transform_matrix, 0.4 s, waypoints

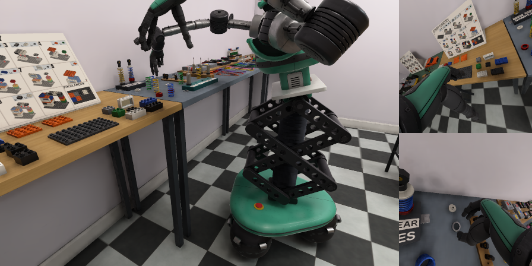R 710 -113 855, 0 0 -100, 62 -79 0, 39, tips 15 19 124, 24 74 125, 6 74 125, -10 40 66, -21 39 60. L 362 431 1021, -1 -1 -100, -98 -19 1, 96, tips 15 12 123, 21 -106 124, 4 -106 125, -13 -107 122, -28 -104 102. Base. Camera 90 1010 1042, 28 -87 -41, -95 -30 -3
right matrix: 0.787 0.617 -0.003 0.710 0.617 -0.787 -0.004 -0.113 -0.005 0.002 -1.000 0.855; gripper: 0.039; thumb: 0.015 0.019 0.124; index: 0.024 0.074 0.125; middle: 0.006 0.074 0.125; ring: -0.010 0.040 0.066; little: -0.021 0.039 0.060
left matrix: 0.194 -0.981 -0.012 0.362 -0.981 -0.194 -0.009 0.431 0.007 0.014 -1.000 1.021; gripper: 0.096; thumb: 0.015 0.012 0.123; index: 0.021 -0.106 0.124; middle: 0.004 -0.106 0.125; ring: -0.013 -0.107 0.122; little: -0.028 -0.104 0.102
base: 0.000 0.000 0.000

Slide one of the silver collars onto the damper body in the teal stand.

right matrix: 0.787 0.617 0.001 0.711 0.617 -0.787 -0.005 -0.114 -0.002 0.005 -1.000 0.814; thumb: 0.015 0.020 0.124; little: -0.021 0.040 0.059
left matrix: 0.194 -0.981 -0.012 0.361 -0.981 -0.194 -0.009 0.432 0.007 0.014 -1.000 1.021
